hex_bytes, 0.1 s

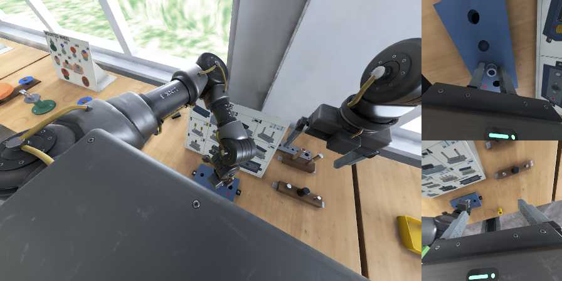R 252 311 158, 0 100 0, 88 0 -48, 110. L 46 631 172, 0 100 0, 81 0 59, 32. Base. Camera 674, 0 85 53, 100 0 0

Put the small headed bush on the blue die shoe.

8008008008008008000007FE7FF7737F0812805AC9800800800
